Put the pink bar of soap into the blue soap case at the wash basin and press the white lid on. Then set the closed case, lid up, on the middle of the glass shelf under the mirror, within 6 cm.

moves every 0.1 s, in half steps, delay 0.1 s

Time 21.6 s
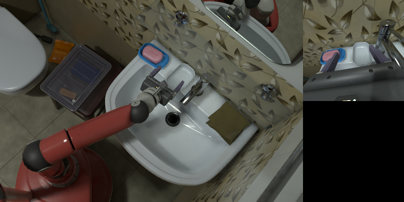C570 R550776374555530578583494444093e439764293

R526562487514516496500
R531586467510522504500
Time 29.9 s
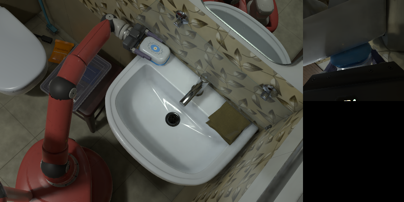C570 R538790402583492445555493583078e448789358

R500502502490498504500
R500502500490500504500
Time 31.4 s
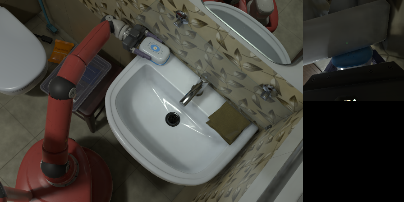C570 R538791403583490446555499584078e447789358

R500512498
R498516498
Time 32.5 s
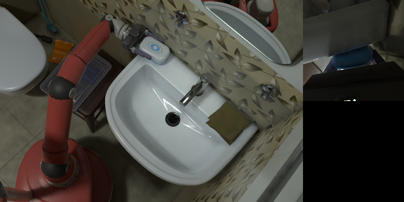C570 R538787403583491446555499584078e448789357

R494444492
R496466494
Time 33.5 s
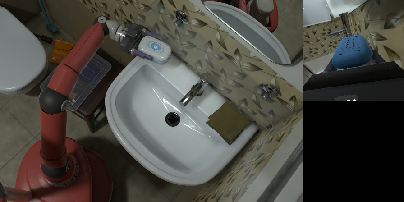C570 R535767390592494462538502592078e441773334

R491426416498462508500
R497424416498460508500
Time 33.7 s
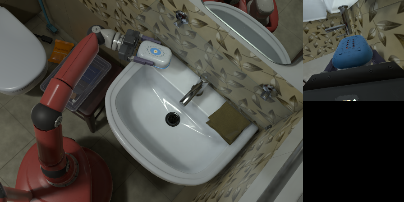C570 R534760381597497475525504597078e439767317

R505424418500458506500
R517422421502456504500
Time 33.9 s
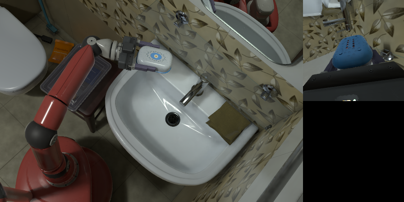C570 R535752373600499490510505599078e437764301

R527422423502454500500
R537422427504452500500e502512382
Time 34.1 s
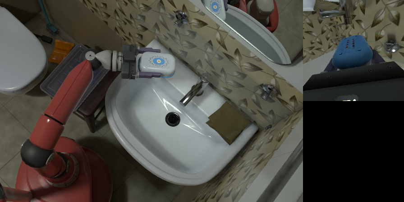C570 R538742363599499510490504599078e436765288

R546424432504450498500
R564430450506448498500
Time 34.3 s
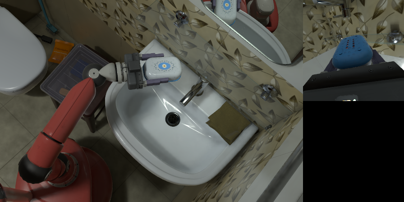C570 R543735356596499528472502596078e437766277

R577438469506452496500
R580456497506464496500
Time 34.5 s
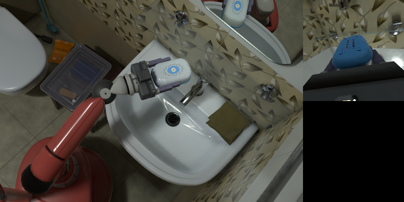C570 R549730353591498540460501591078e442768273

R575476519506476494500
R567486532504482494500
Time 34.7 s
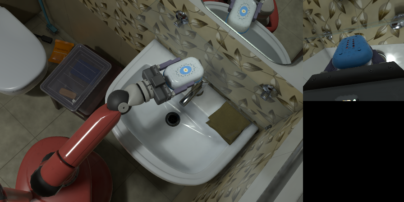C570 R558727354587496549451499587078e449768273

R567490534504486494500
R571494538504488496500
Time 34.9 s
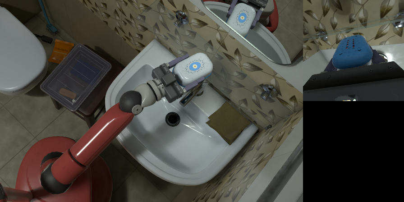C570 R565726358584493553446499584078e457770275

R569502542504488496500
R557512538502490496500
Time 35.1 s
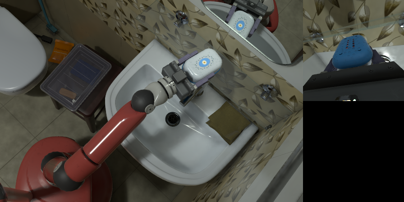C570 R574727363581491558442499581078e467772278

R541520527502492496500
R518524515
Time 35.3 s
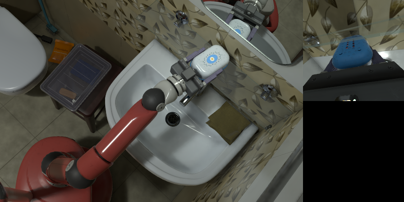C570 R578729365580490559440499580078e473775279

R504526504
R496516500
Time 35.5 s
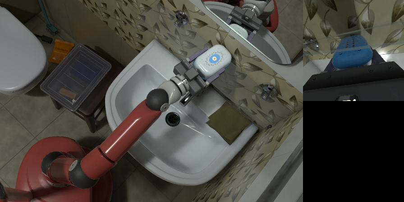C570 R578731365580489560440499580078e472775278

hold
hold
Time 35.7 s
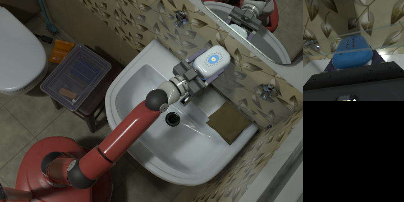C570 R578731365580490560440499580078e472775278

R500508500500500502520
hold
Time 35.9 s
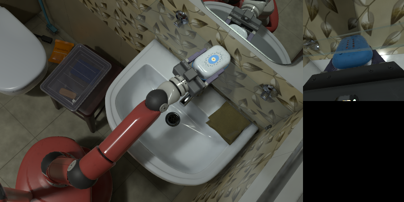C570 R578733365580491560440499580091e473775278

R498502500
hold
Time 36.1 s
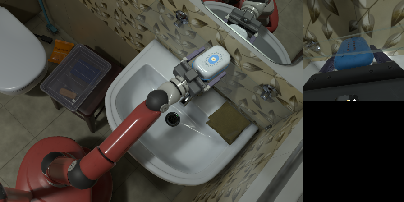C570 R578733365580490560440499580098e472775278

R492496498
R474494485
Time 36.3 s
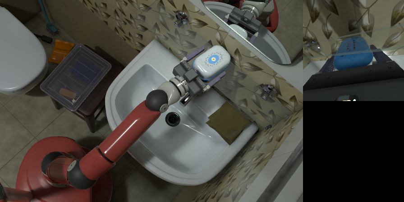C570 R578733365580490560440499580098e472775278

R455492470
R434488452
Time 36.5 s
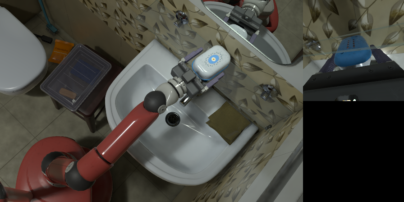C570 R574732362580490560440499580098e467773275

R424488443e424488447
R418486439e424496441
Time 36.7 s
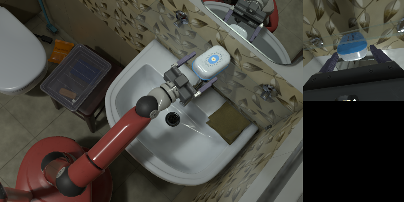C570 R566731356580490559440499580098e460772269

R420488445e436506440
R434490454e456510446
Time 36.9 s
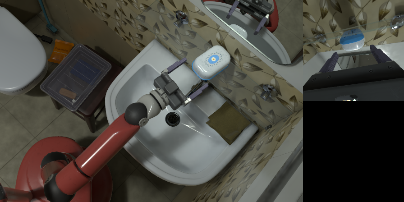C570 R556729349580490559440499580098e452772263

R453492468e471510459
R476494485e487506478
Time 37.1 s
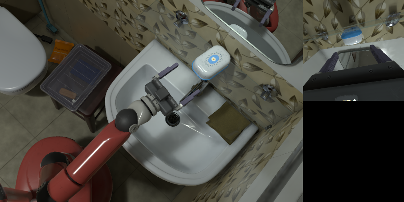C570 R553729347580490559440499580098e449773259

R492498498500500500500e496504492
hold
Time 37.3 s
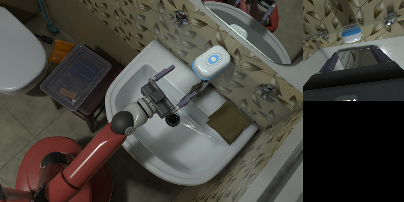C570 R552728346580490559440499580098e448773258

hold
hold
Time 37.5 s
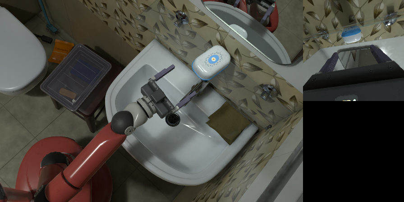C570 R552729346580490559440499580098e448774258

hold
hold
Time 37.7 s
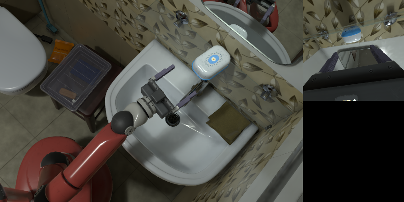C570 R552729346580490559440499580098e448774258

hold
hold
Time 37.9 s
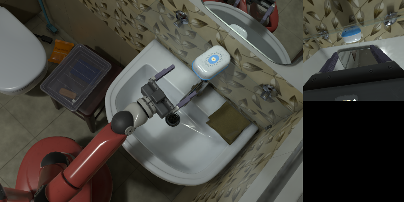C570 R552729346580490559440499580098e448774258

hold
hold
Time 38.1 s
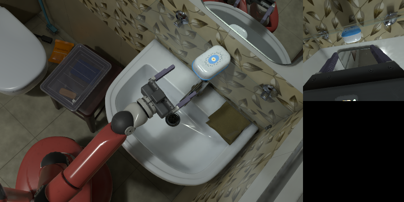C570 R552729346580490559440499580098e448774258

done
